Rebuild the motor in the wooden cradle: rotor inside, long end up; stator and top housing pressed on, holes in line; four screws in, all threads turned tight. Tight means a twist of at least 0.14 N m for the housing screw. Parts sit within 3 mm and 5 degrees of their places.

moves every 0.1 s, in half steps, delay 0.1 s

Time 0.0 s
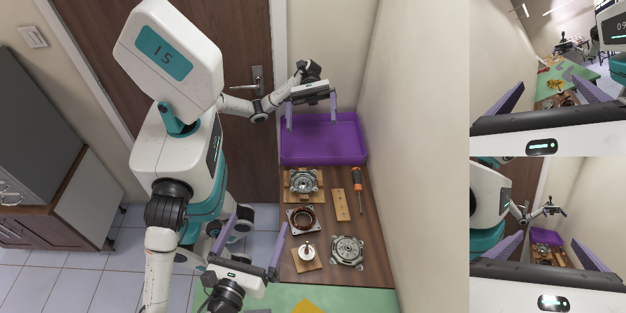C549 R490667339537511592592483465128e412712289 L534666415484508402405527517128e492712495

hold
L501500498
L502496490501500503500
L508492477503502508500
L512488462505502513500
L515484445508502517500
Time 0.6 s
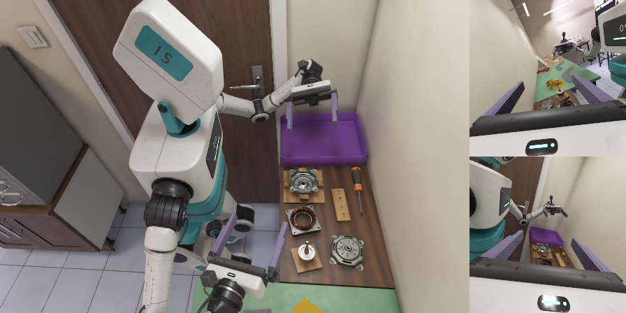C549 R490667339537511592592483465128e412712289 L535665412483509402404522519128e495710493

L515480430511502520500
L516478416515500522500
L515476404518500523500e550444460
L512478396523498523500e550434458
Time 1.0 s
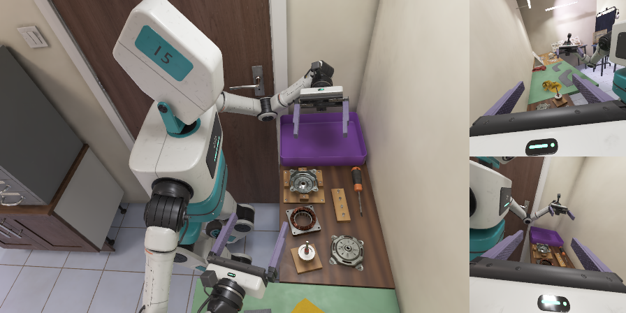C549 R490667339537511592592483465128e412712289 L539660395480515403402505521128e506700484

L509482393528492521500e547426455
L508488390531488520500e541420455
L509492393532484516500e536412452
L512498401532480512500e529408452
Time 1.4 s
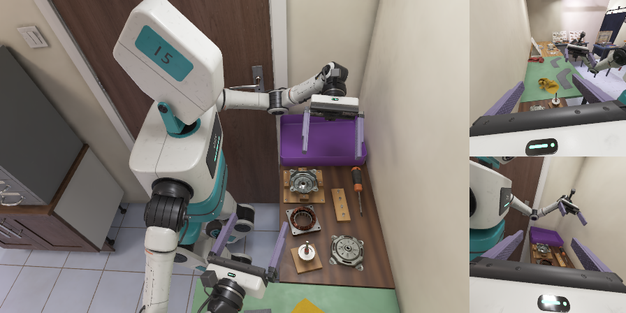C549 R490667339537511592592483465128e412712289 L541657372480532407402485515128e516682473

L516500411532476507500e520408452
L521502424530472502500e513410455
L525502437527470498500e507414464
L530502450521470496500e499418471
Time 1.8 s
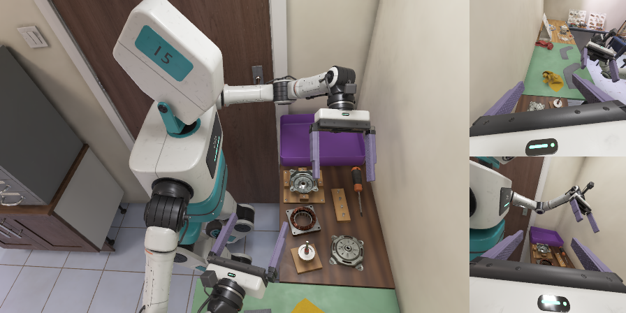C549 R490667339537511592592483465128e412711289 L546657353494553415403478493128e519662463

L533498464518472494500e495428476
L533494475514474493500e492444477
L527492483509480493500e492456483
L520496489507484494500
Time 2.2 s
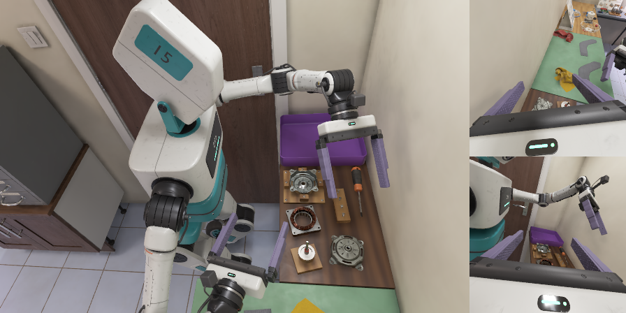C549 R490667339537511592592483465128e412712289 L552657346512563424405484472128e518649458

L511496494
L505498498501496498500
hold
hold
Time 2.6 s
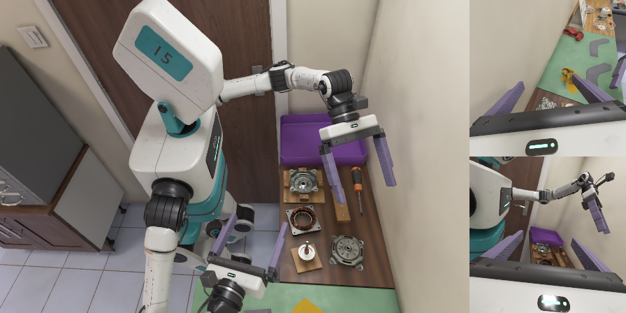C549 R490667339537511592592483465128e412712289 L555656345518565426407487466128e518647457

hold
B497500505
B491500514
L497498501 B485500525
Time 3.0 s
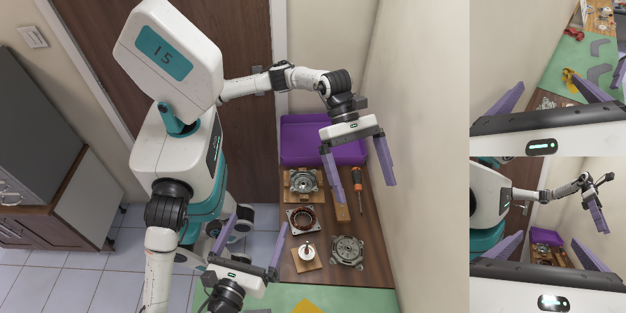C549 R490667340536511593592483466128e413712289 L555656346519565426407487465128e515647459

L497498503 B479499535
B473499544
R499500502 B468499552
L499498502 B464498559
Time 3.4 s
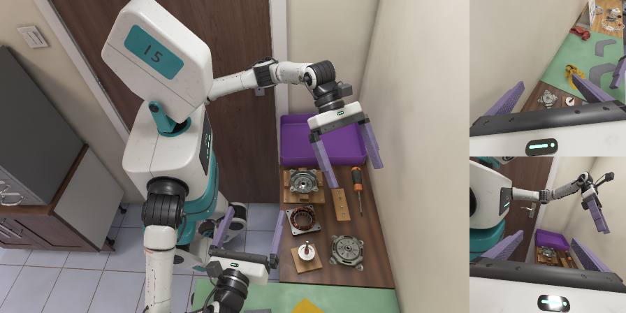C549 R487667349525511596596483477128e417712289 L551656363527565429412487454128e496647471

B460497565
R501500498 B457497571
R500500500 B454497575
B453497577
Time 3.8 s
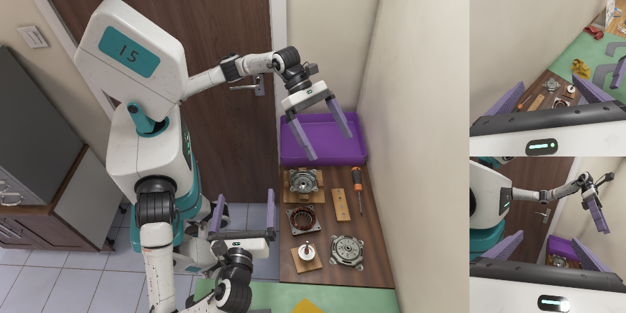C549 R480667363505511599598483497128e424712290 L539656390541565436423487437128e462647485

B452497578
R501500498500500500500 L500500500 B453496578
B454496577
B455497574
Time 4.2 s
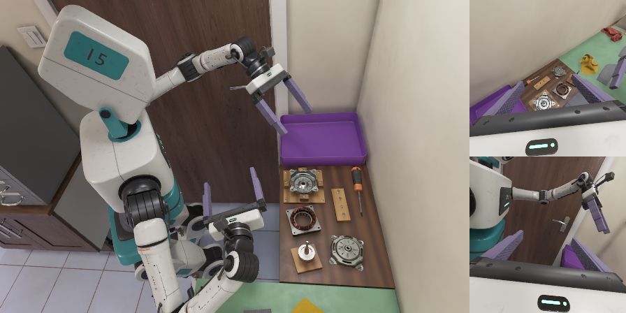C549 R467667378481511597596483521128e431711293 L518656418556565448441487421128e421647492

R500500500 B457497570
B461498565
B465498558
L503502499 B469499550
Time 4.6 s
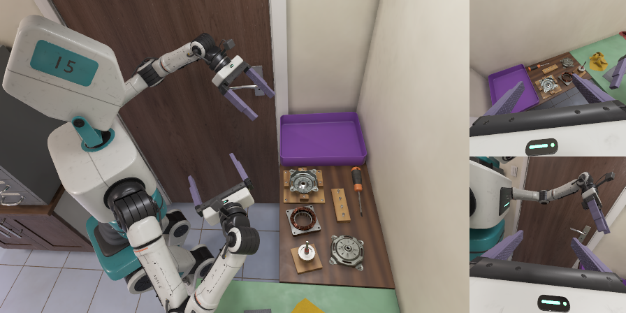C549 R454667387461511591590482541128e435711296 L495656437565565460459487410128e386647490

R501500498 B474499542
L501500498 B480499533
B486499524
R503502499 L503502499 B492500514
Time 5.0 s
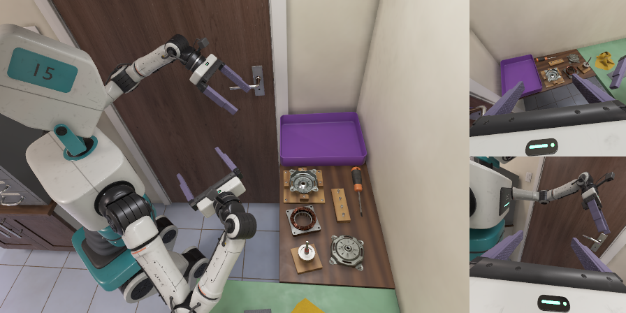C549 R445667391450511586584482551128e438711299 L480656446570565469470487406128e368647485

B498500502
L503500499 B500500489
B500500476
L500500496 B500500463
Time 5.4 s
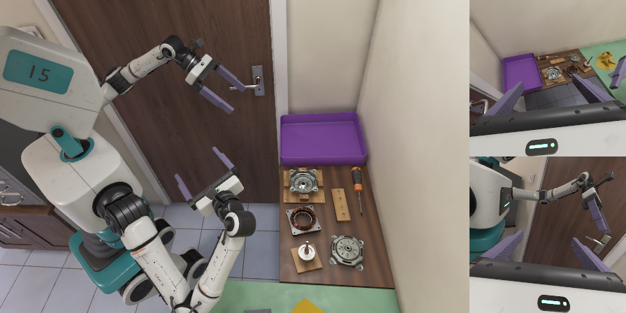C549 R445667390451511586585483551128e435712296 L480656444569565468469487406128e371647484

R499498497 B500500451
R501500498 L503502499500502500500 B500500441
L501500498 B500500434
R501500498500502500500 B500500429
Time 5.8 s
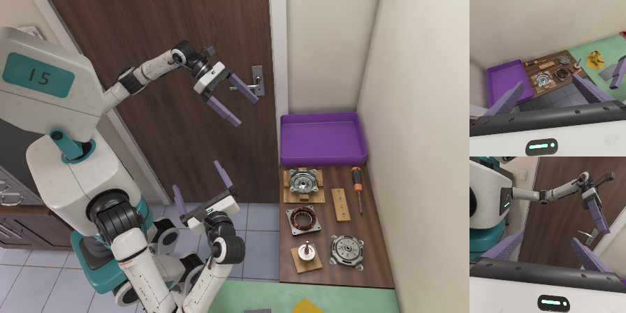C549 R445667374465511593592483536128e419712283 L489656422563565457454487412128e389647479

B499500427
B499500428
B500500432
L500500500 B500500438
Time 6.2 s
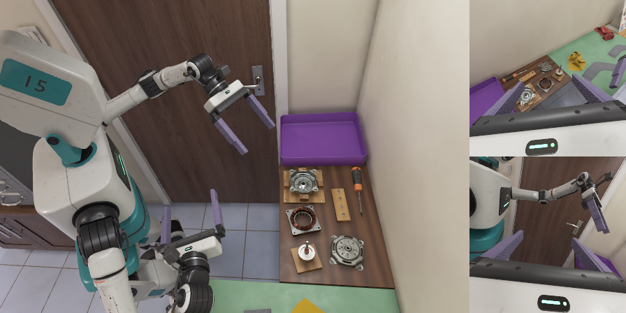C549 R442667353488511599597483514128e396712270 L495656390552565444435487425128e410647468

B500500447
B500500458
R499500502 L501500503 B500500471
R501500503500498500500 B500500485
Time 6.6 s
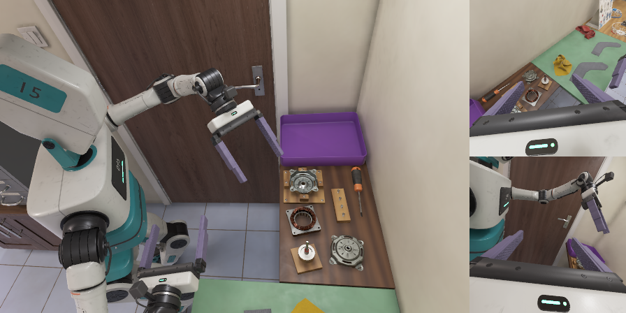C549 R437667339503511599598483499128e381712265 L495656368543565437425487435128e421647459

R501500503 L500500504500498500500
hold
hold
hold
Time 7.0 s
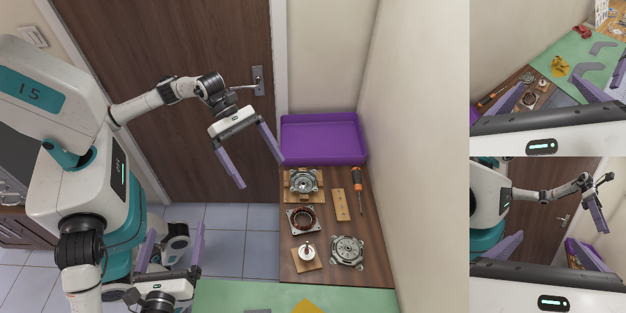C549 R436667339503511599598482499128e381712264 L495656366542565437424487436128e422646459

hold
L503500503
L512500514504494502500
L528498536508484501500e491468505
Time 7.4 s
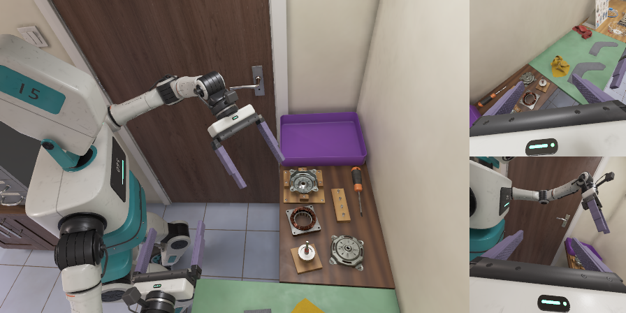C549 R436667339503511599598483499128e381712264 L496656368543566438426487434128e422646459

L544492565513474501500e485448511
L560476598513462499500e476432516
L569458623512454497500e470422513
L569438645511450494500e461418514
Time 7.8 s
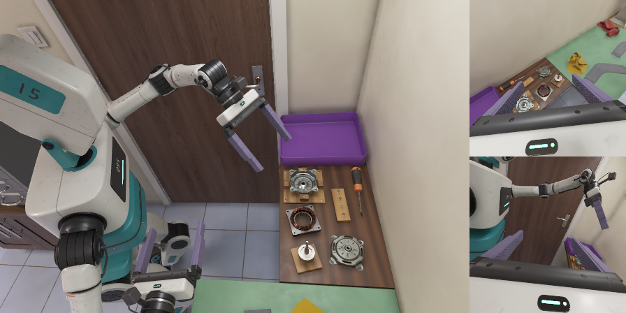C549 R436667339503511599598483499128e381712264 L508651388557570458446494416128e416632462

L560420654508448492500e456422512
L545410650503450488500e456432512
L528416627501458487500e461446509
L516434594499470491500e470462504
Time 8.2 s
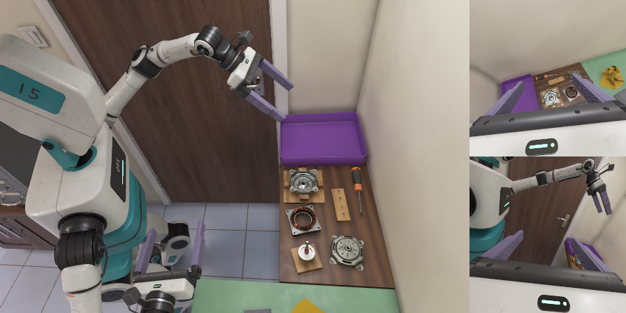C549 R436667339503511599598483499128e381712264 L517633420573567484479500402128e407617464

L507462551501484494500e484478502
L503488519
hold
L501500498500500500500
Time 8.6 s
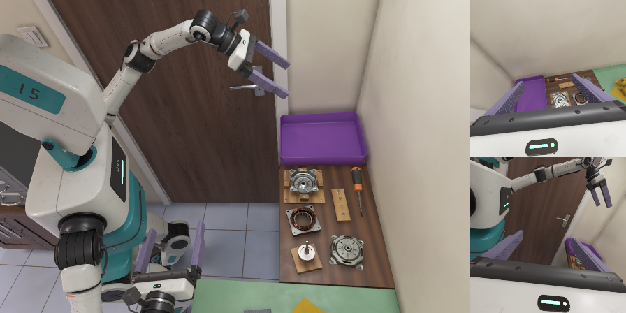C549 R436667339503511599598483499128e381712264 L518628427576565489486500401128e405615464

hold
hold
R501500503
R502502505499500502500
R505506509498500506500e510502502
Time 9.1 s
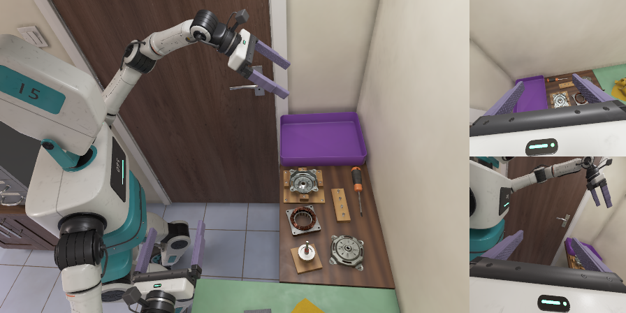C549 R436667339503511599599483499128e381711264 L518628427576565489486500401128e405615464

R508508512499498508500e515504504
R511510515498498510500e518504503
R513512521495498511500e523502503
R513514525494498513500e526502505
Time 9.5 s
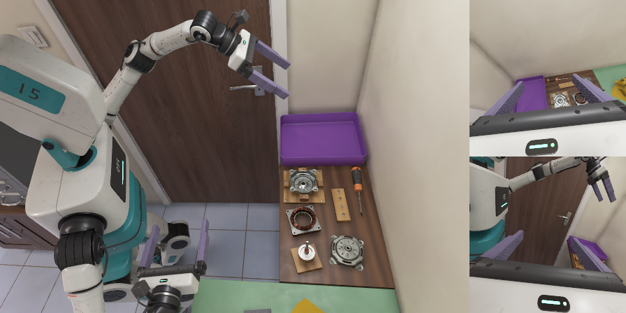C549 R439669343501514599600490501128e385712265 L518628426576565489486500401128e405615464

R514518528494500515500e528502505
R516520533492500518500e533500505
R517520536490500519500e539498506
R518522538488500519500e541496507
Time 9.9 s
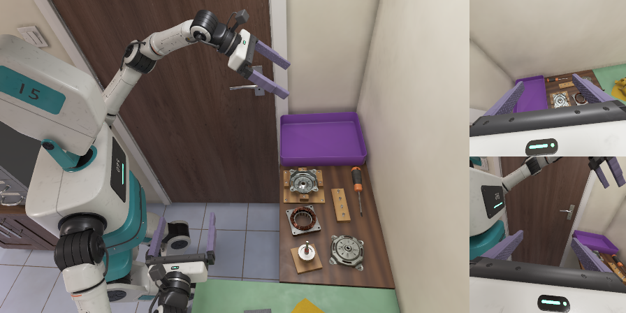C549 R442673350498521598600504502128e393712267 L518628426576565489486500401128e405615464

R519526543488500519500e542496509
R518528545485502520500e544494510
R517530546482504521500e546490509
R519532547480506522500e547486507
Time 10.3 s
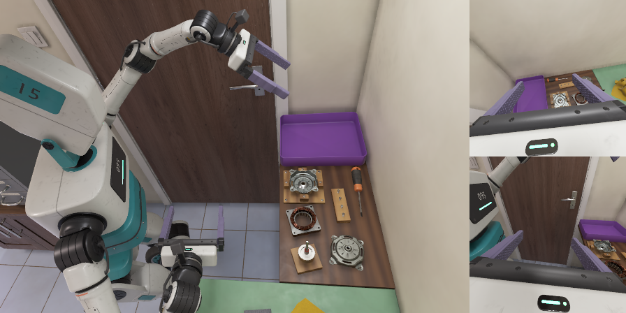C549 R446680360494532595598519500128e403710269 L518628426576565489486500401128e405615464

R519534547480506522500e549482508
R520538545479508519500e548480510
R521540544475512518500e547478507
R519542541474516515500
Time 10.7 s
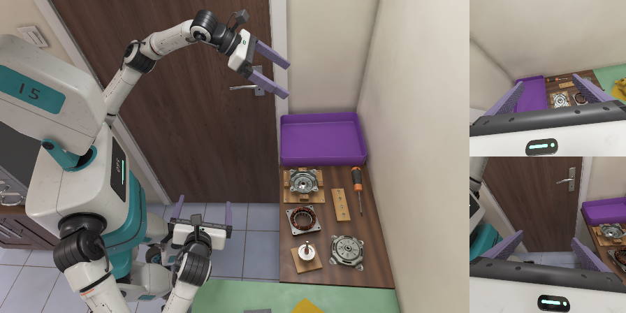C549 R450688370494547588594533489128e414706271 L518628426576565489486500401128e405615464

R522542535474516515500
R524544530473518512500e544466508
R528546525472522510500e541460505
R530546517473526508500e538458503
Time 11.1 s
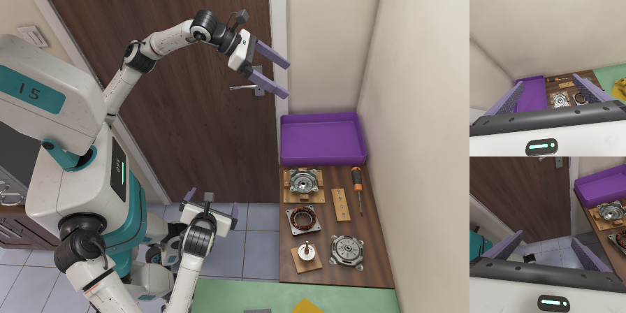C549 R455698378500564577588537469128e424698273 L518628426576565489486500401128e405615464

R535544510474528504500e536456502
R538542503475530502500e532454501
R541540496477532499500e528452501
R544536488477532497500e524454499
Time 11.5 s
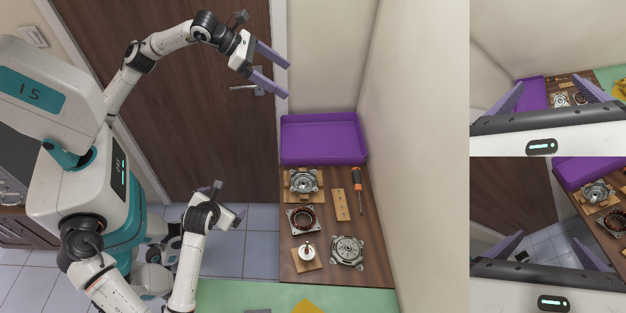C549 R463708379515578561577530443128e431688274 L518628426576565489486500401128e405615464

R545532480481532494500e521454502
R550528474482534492500e517452496
R550524469484534491500e515446496
R552518464488534488500e511448496
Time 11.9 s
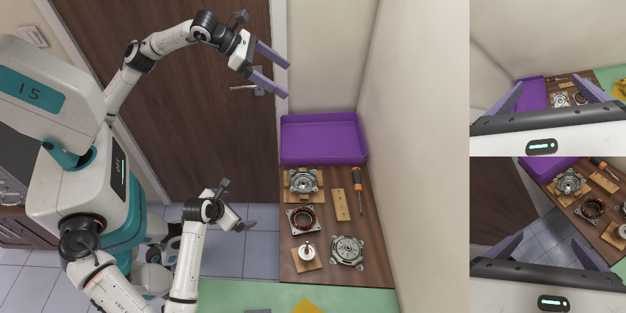C549 R474714374533584543561517422128e435677274 L518628427576565489486500401128e405615464

R552512459488534486500e508456497
R549508456491532485500e503458497
R547504455494530484500e500460496
R546500452494530484500e501460494
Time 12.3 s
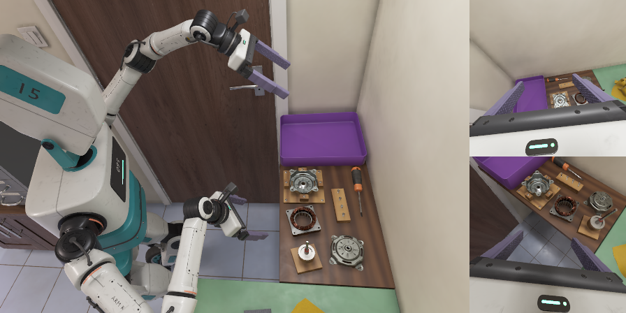C549 R485716365551582528541505409128e436668273 L518628426576565489486500401128e405614464

R545498452496528485500e500460496
R542494453498526484500e494470493
R539490456498522484500e495470496 Le501494503
R533490458497520486500e495468496
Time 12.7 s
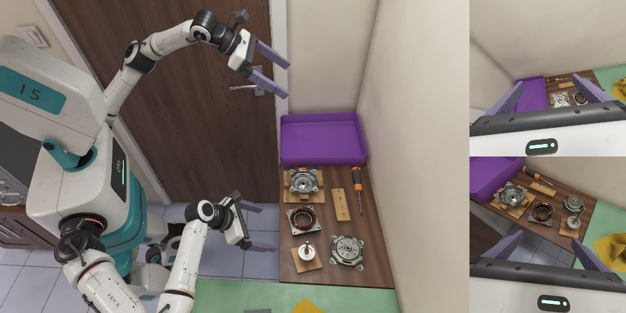C549 R495715355564575515522500403128e435660272 L518628426576565489486500401128e405615464

R531490459499520487500e493474495 Le499500502
R527490462501518487500e493480495
R524488465501514487500e494480498
R520490467500512489500e494484498
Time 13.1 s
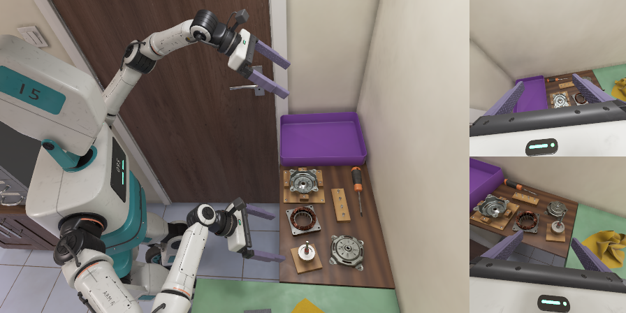C549 R502712346573568506509499400128e434655270 L518628426576565489486500401128e405615464

R515490474502512490500e494482498
R511492479501510492500e496488498
R510494482501506494500e496492498
R508496486500504496500e498496499
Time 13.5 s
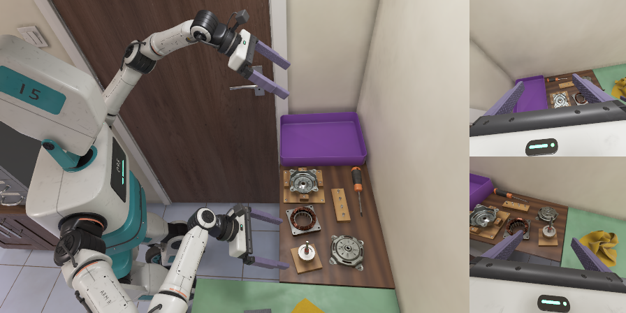C549 R505711341577563501502500400128e433652269 L518628426576565489486500401128e405615464

R506498492e498498499
Re498498499
hold
hold
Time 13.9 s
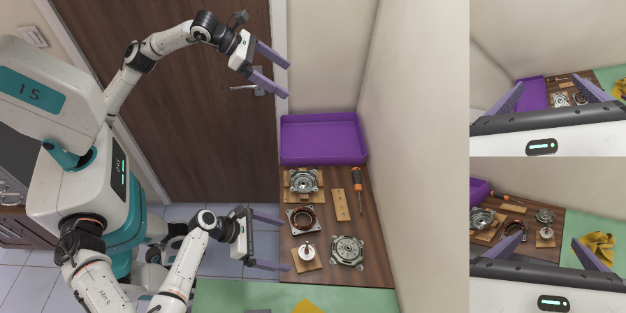C549 R506710340578563501501500400128e432652269 L518628427576565489486500401128e405615464

hold
R500502500500502500460
R508514501500502500460
R519526502500500500460
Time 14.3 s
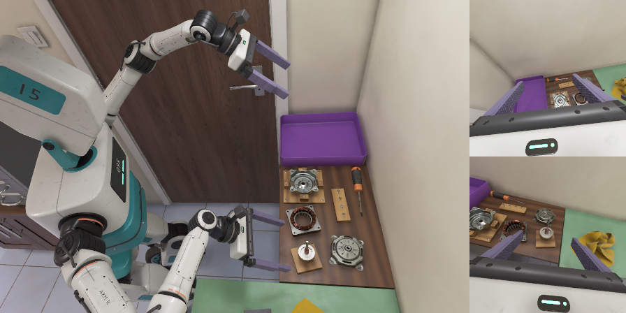C549 R506711340578563500500500400128e433653270 L518628426576565489486500401128e405615464

R528538501
R532544503500500500471
R527536503
R519524502503500499500
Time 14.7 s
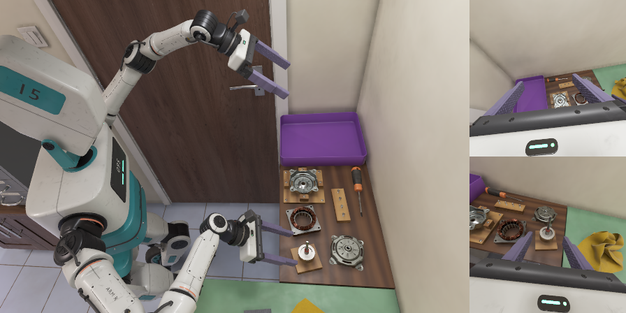C549 R512720341578563500500500400080e436656273 L518628427576565489486500401128e405615464

R509512499
R502504501500500500500
R502500501
hold
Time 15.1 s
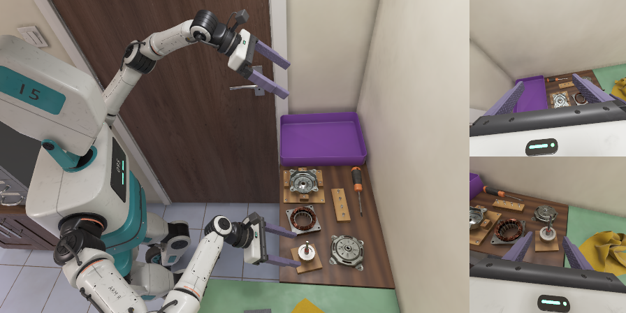C549 R514722341578563500500500400080e437657273 L518628426576565489486500401128e405615464

R500500500
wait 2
R513512499
R529522499e511502511
R533526499e514502517
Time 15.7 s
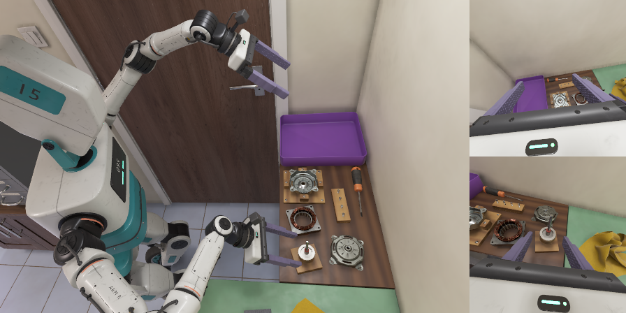C549 R516723341578563500500500400080e438657275 L518628426576565489486500401128e405615464

R530524500
R526524500
R524518499
R515510500
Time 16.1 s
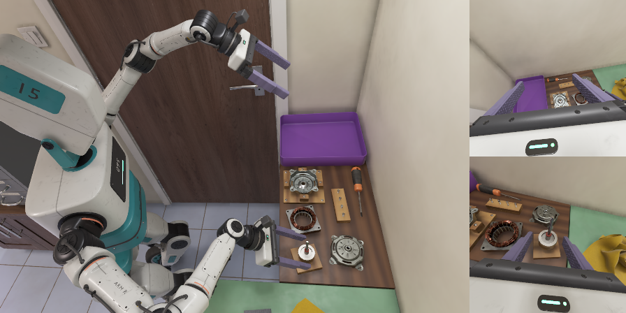C549 R522729341578563500500500400080e440659278 L518628426576565489486500401128e405615464

hold
hold
R498500499500500500460
R500500500500500500460
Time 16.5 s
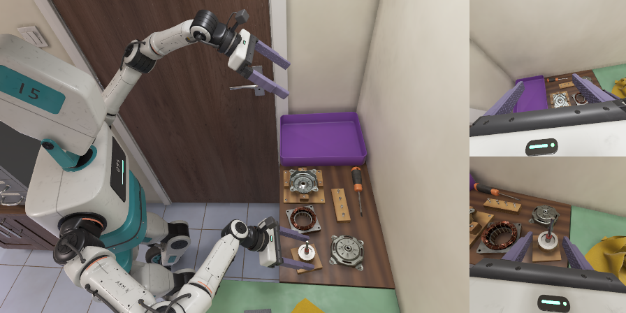C549 R523730341578563500500500400080e441659278 L518628427576565489486500401128e405615464

R500500500500500500460
R500500500500500500460
R500500500500500500460
R500500500500500500490
